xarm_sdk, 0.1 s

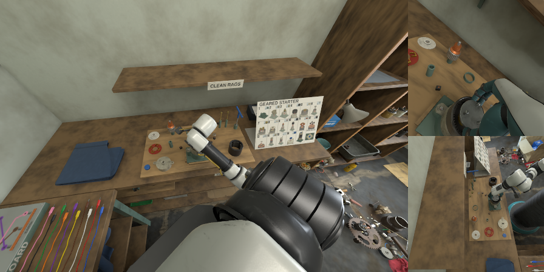R 411 -359 161, 0 3 -100, 86 -52 -1, 49, tips 15 13 125, 24 77 126, 6 77 125, -10 42 56, -22 41 51. Base. Head -44 49. Camera 49 -59 724, 47 -46 -75, -69 -72 0
arm.set_servo_cartesian([411.2, -359.0, 161.3, -179.2, -1.3, 58.8])
arm.set_gripper_position(435)
arm.move_thumb(15.1, 13.0, 124.5)
arm.move_index(23.6, 77.4, 125.5)
arm.move_middle(5.9, 76.9, 125.3)
arm.move_ring(-10.0, 42.3, 56.1)
arm.move_little(-21.7, 41.4, 51.3)
base.move(0.0, 0.0, 0.0)
head.move(-44.0, 48.5)

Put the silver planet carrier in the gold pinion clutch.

arm.set_servo_cartesian([411.3, -358.9, 160.9, -179.2, -1.3, 58.8])
arm.set_gripper_position(311)
arm.move_thumb(15.1, 17.0, 124.5)
arm.move_index(23.6, 75.4, 125.5)
arm.move_middle(5.9, 74.9, 125.3)
arm.move_ring(-10.4, 41.8, 56.5)
arm.move_little(-21.0, 40.6, 52.1)
head.move(-43.9, 48.5)
